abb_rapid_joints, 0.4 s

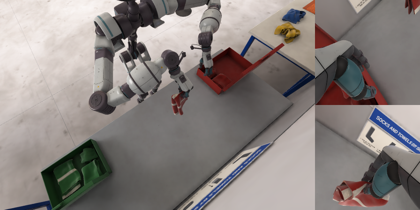R joints 100 38 -68 122 54 -100 75, 648 -43 1159, -1 1 -100, 100 -2 -1, 3, tips 14 39 154, 30 60 154, 5 65 156. L joints 81 79 -71 135 55 -66 49, 529 289 991, -10 4 -99, -97 22 10, 55, tips 21 -20 153, 30 -96 154, 6 -96 154. Torso joints 499. Base. Camera 961 -412 1988, -38 20 -90, 60 80 -7
T_ROB_R: MoveAbsJ [100.3,37.5,-68.5,122.1,54.3,-100.2,75.4], vmax, fine, tool0;
T_ROB_R: g_MoveTo 2.7;
T_ROB_R: Set_thumb [14.2,39.2,153.7];
T_ROB_R: Set_index [29.9,59.8,154.0];
T_ROB_R: Set_middle [5.4,64.7,155.8];
T_ROB_L: MoveAbsJ [81.0,78.5,-71.2,135.4,55.3,-65.8,49.1], vmax, fine, tool0;
T_ROB_L: g_MoveTo 55.4;
T_ROB_L: Set_thumb [21.4,-20.3,153.3];
T_ROB_L: Set_index [29.8,-96.0,154.1];
T_ROB_L: Set_middle [5.6,-96.1,154.3];
Set_torso [499.3];
Set_base [0.0,0.0,0.0];

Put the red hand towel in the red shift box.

T_ROB_R: MoveAbsJ [100.4,37.5,-68.5,122.0,54.3,-100.3,75.5], vmax, fine, tool0;
T_ROB_R: g_MoveTo 0.0;
T_ROB_R: Set_thumb [25.1,77.6,139.3];
T_ROB_R: Set_index [28.6,39.8,143.9];
T_ROB_R: Set_middle [6.9,50.2,148.1];
T_ROB_L: g_MoveTo 55.6;
T_ROB_L: Set_thumb [21.4,-19.8,153.6];
Set_base [-3.4,56.4,0.0];
